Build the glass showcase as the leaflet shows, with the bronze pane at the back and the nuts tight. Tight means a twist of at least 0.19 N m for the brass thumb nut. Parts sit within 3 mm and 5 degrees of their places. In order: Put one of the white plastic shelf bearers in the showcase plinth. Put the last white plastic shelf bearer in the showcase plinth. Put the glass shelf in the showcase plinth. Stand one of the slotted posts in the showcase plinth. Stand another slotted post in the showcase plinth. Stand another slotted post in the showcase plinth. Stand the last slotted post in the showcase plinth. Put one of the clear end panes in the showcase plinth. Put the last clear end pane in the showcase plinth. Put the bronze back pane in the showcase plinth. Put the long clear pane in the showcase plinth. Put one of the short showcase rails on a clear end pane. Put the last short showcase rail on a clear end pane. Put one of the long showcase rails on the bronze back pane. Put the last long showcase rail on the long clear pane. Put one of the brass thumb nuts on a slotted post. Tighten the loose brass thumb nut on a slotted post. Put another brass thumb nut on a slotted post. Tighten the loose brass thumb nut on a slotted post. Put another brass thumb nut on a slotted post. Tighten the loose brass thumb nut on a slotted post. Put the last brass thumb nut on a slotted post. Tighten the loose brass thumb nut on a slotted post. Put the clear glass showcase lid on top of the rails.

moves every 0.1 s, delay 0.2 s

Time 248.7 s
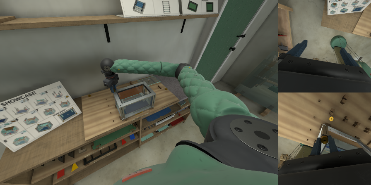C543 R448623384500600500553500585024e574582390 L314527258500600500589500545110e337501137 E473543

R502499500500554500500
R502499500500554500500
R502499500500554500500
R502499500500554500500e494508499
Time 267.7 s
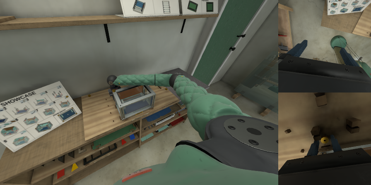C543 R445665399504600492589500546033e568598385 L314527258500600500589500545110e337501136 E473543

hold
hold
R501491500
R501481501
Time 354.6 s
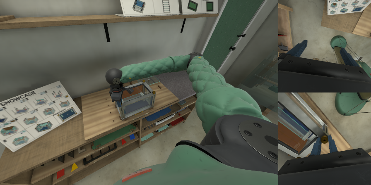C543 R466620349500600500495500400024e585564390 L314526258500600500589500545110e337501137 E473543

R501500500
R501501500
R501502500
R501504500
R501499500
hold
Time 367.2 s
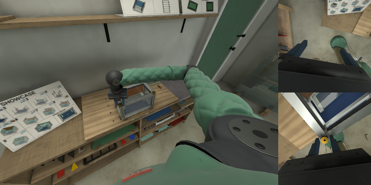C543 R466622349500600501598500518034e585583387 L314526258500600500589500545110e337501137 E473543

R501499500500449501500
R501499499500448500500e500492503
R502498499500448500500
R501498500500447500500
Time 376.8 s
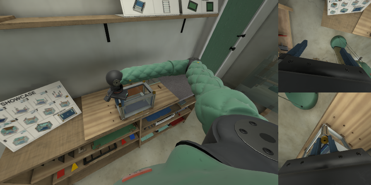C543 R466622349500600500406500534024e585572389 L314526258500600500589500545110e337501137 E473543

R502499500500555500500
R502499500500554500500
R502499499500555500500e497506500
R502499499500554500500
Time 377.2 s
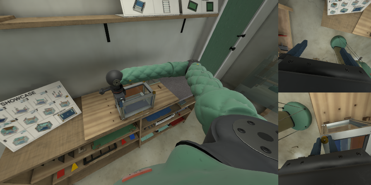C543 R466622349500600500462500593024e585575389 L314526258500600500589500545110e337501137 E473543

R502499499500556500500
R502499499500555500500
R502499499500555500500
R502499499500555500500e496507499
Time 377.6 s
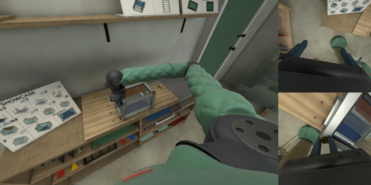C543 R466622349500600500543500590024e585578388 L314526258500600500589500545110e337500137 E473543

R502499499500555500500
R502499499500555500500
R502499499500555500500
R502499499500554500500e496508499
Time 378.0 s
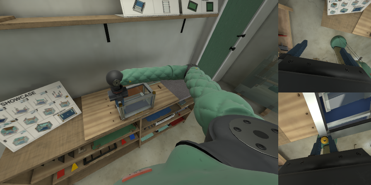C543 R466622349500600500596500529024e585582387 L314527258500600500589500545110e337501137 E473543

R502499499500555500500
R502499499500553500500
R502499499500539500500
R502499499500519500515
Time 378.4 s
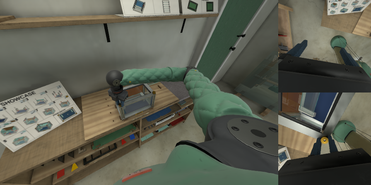C543 R466622349500600500586500450024e585586386 L314527258500600500589500545110e337501137 E473543

R501499499500488500510
R501499499500461500500e497493503
R502499500500449500500
R502499500500447500500
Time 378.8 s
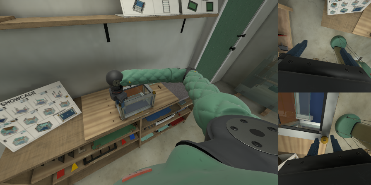C543 R466622349500600500582500443039e584588386 L314526258500600500589500545110e337501137 E473543

R501498500500446500500e498490503
R501499499500447500500
R501499499500447500500
R502499499500447500500
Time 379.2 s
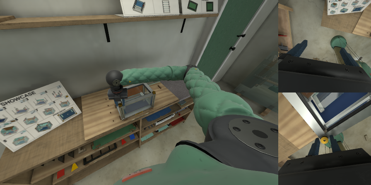C543 R466622349500600500598500520034e585583387 L314527258500600500589500545110e337501137 E473543

R502498500500448500500e499491503
R501498499500447500500
R501498499500447500500
R501499500500447500500
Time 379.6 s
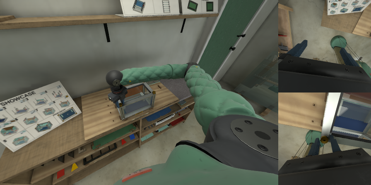C543 R466622349500600501553499585034e585579388 L314526258500600500589500545110e337500137 E473543

R501499500500448500500e498492502
R501499499499448500500
R502499499499447500500
R502499500500447500500
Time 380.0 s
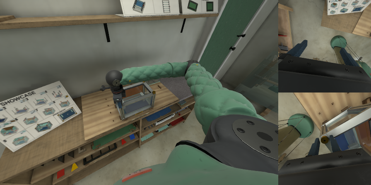C543 R466622349500600501476499597034e585576388 L314526258500600500589500545110e337501137 E473543

R502498500500448501500e497492501
R501499499500448500500
R501499499500448500500
R502499499500447500500
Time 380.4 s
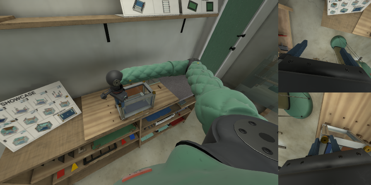C543 R466622349500600500413500549034e585573389 L314526258500600500589500545110e337501137 E473543

R502498500500447500500e499492502
R501498500500448500500
R501499500500447500500
R502500499500447500500
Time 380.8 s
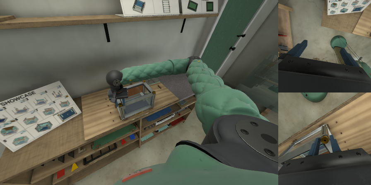C543 R466622349500600500404500471034e585570389 L314526258500600500589500545110e337501137 E473543

R502499500500447500500e496493501
R501498500500447500500
R501498499500447500500
R502499499500450500500
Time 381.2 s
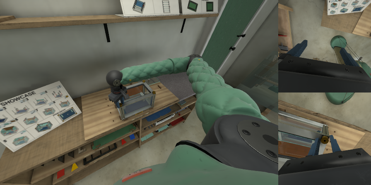C543 R466622349500600500454500411034e585567390 L314527258500600500589500545110e337501137 E473543

R501499500500470500500
R501499500500489500500
hold
hold
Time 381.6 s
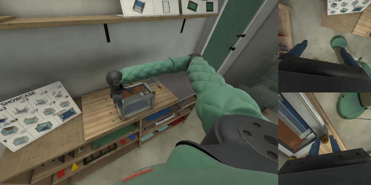C543 R466623349500600500510500401034e585566390 L314527258500600500589500545110e337501137 E473543

R502498499500524500466e498500501
R502499499500547500500
R501499500501554500500
R501499500500554500500
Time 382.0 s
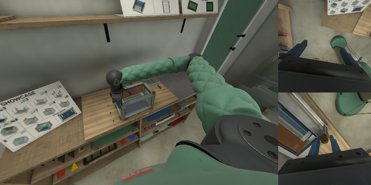C543 R466622349500600500486500401034e585565390 L314526258500600500589500545110e337501137 E473543

R501499500500554501500e499505500
R501499500500555501500
R501499500500555500500
R501499500500554500500
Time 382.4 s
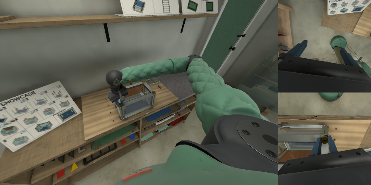C543 R466622349500600500418500443022e585568390 L314526258500600500589500545110e337500137 E473543

R502499500500555500500
R502499500500555500500
R502499500500555500500e498505500
R502499500500553500500
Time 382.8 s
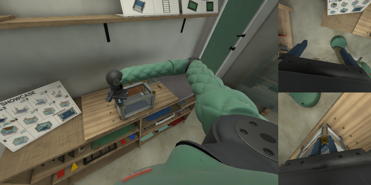C543 R466622349500600500403500524022e585571389 L314526258500600500589500545110e337500137 E473543

R502499500500547500500
R502499500500539500500
R502499500500535500500
R502499500500535500500
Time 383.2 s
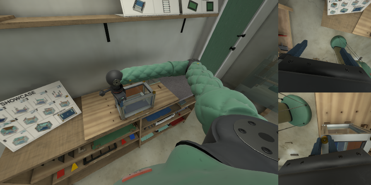C543 R466622349500600500444500583022e585574389 L314526258500600500589500545110e337500137 E473543

R502499500500534500500
R502499499500534500500e497503500
R502499499500534500500
R502499499500534500500
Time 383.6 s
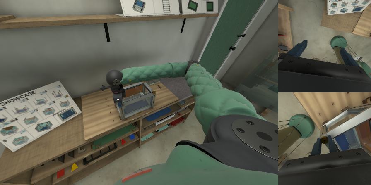C543 R466622349500600500493500600022e585576388 L314526258500600500589500545110e337500137 E473543

R502499499500535500500
R502499499500534500500
R502499499500535500500
R502499499500535500500e497505500
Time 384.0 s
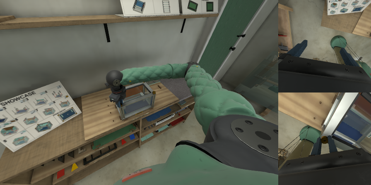C543 R466622349500600500544500590022e585578388 L314527258500600500589500545110e337501137 E473543

R502499499500534500500
R502499499500534500500
R502499499500534500500
R502499499500534500500
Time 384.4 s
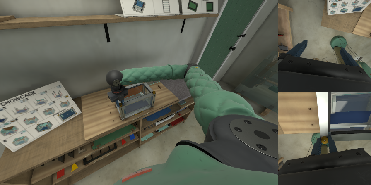C543 R466622349500600500583500555022e585581387 L314526258500600500589500545110e337501137 E473543

R502499499500534500500e497504500
R502499499500534500500
R502499499500535500500
R502499499500533500500
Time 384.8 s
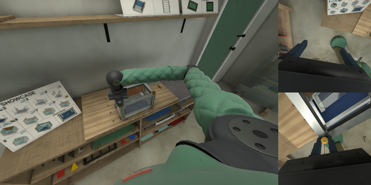C543 R466622349500600500600500507022e585583387 L314526258500600500589500545110e337501137 E473543

R502499499500525500500
R502499499500517500500
R502499499500512500500
R502499499500496500500
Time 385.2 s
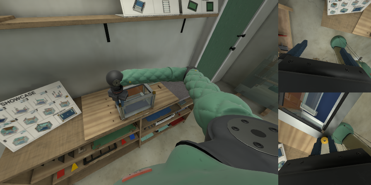C543 R466622349500600500594500465022e585585386 L314526258500600500589500545110e337501137 E473543

R501499499500491500500
hold
hold
hold
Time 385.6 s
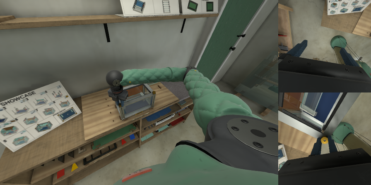C543 R466622349500600500594500466022e585586386 L314526258500600500589500545110e337501137 E473543

R502499499500503500500
R502499499500506500500
R502499500500505500500
hold
hold
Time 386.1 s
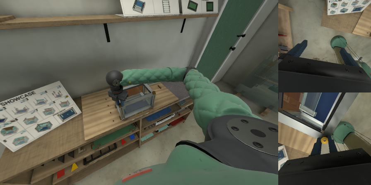C543 R466622349500600500593500462022e585586386 L314526258500600500589500545110e337501137 E473543

R502499500500501500516
hold
hold
hold
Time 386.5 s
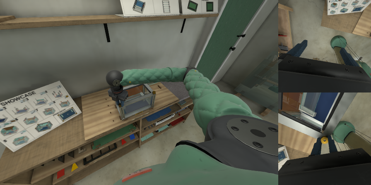C543 R466622349500600500592500461022e585586386 L314526258500600500589500545110e337501137 E473543

R501499499
hold
hold
hold
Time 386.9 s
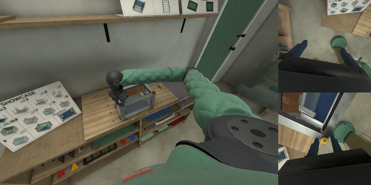C543 R466622349500600500592500460038e585586386 L314526258500600500589500545110e337501137 E473543

R502491500
R503483502500500500504
R507474512500498500500
R513470523500495500500
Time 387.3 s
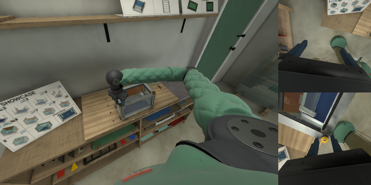C543 R466620349500600500592500460038e584586386 L314526258500600500589500545110e337501137 E473543

R520480537500492501500
R526494549500489501500
R529503555500488500500e535490489
R528504556500488500500
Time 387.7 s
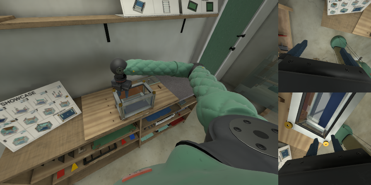C543 R472611362500600500595500469042e592579386 L314527258500600500589500545110e337501137 E473543

R527504554500489500500
R527504553501489500500
R527504554501489500500
R527504554501489500500
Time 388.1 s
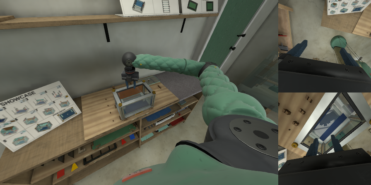C543 R483613386500600500599500487042e607575380 L314526258500600500589500545110e336501137 E473543

R527504553501489500500
R527504553500489500500e507494497
R527504553500489500500
R527504553501488500500
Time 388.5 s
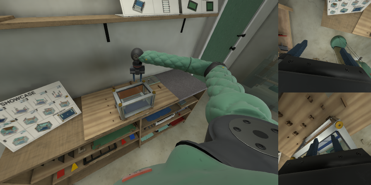C543 R495616411500600500600500504042e615573376 L314526258500600500589500545110e336501137 E473543

R528505554501488500500
R528504555501489500500
R528504555501489500500
R527505553501488500500
